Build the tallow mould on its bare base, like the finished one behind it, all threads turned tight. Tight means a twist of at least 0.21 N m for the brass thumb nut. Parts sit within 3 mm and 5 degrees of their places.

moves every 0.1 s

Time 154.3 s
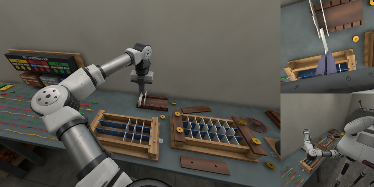C539 R501595371500600500599500483002e438553305

R466503454
R467503455
R467502455e472504452
R467502455e475504450
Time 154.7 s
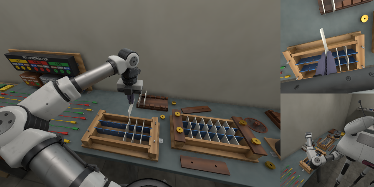C539 R486596350500600501599500483002e425555286

R469502457
R472502461
R478502470
R484502479e494498471
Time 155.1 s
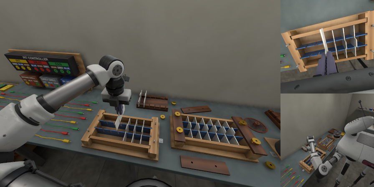C539 R474596334500600501599500484002e417559268

R492501489e498493482
hold
hold
hold
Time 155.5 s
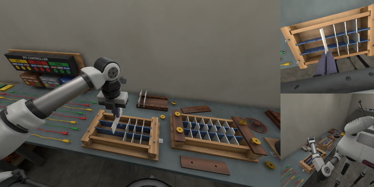C539 R472596331500600500599500483002e417557263

hold
R500510500
R500521501
R500524501
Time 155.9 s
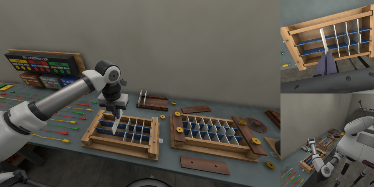C539 R472599332500600500599500484002e416559263

R500520500
R500515499
R500511500
R500508500
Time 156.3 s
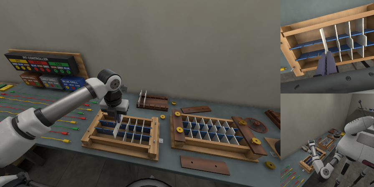C539 R472607332500600500599500484002e415563263

R500507500
R500509500
R500512500
R500513500
